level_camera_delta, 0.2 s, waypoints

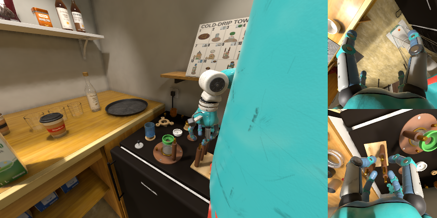R 148 280 337, 0 100 0, 6 0 100, 40, tips 0 -27 123, 26 0 124, 0 26 124, -27 0 123. L -395 16 34, 0 100 0, 53 0 85, 126, tips 0 73 123, 73 0 123, 0 -73 123, -73 0 123. Base. Head -58 25. Camera 444, 0 42 91, 100 0 0

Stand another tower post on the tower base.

R497545497500500500499t500500500i500500500m500500500r500500500 L500500500 B500500500
